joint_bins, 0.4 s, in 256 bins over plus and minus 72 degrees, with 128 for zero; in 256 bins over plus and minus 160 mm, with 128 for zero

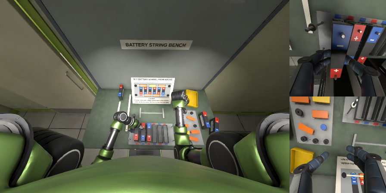R joints 1 -5 113 -39 -97 -109, 434 -293 1052, 0 0 -100, -17 99 0, 44, tips 0 -31 145, 12 30 147, -12 30 147. L joints -16 -24 118 47 -90 112, 253 67 1006, -21 -10 -97, 0 -100 10, 28, tips 0 22 145, 12 -23 146, -12 -23 147. Torso joints 845. Base. Head 0 60. Camera 99 0 1834, 50 0 -87, 0 -100 0

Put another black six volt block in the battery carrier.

128 128 128 128 128 128 89 128 128 128 128 128 128 128 128 128 128 128 127 128 129 127 27 128 128 128 128 128 128 128 128 128 128 128 128 128 128 128
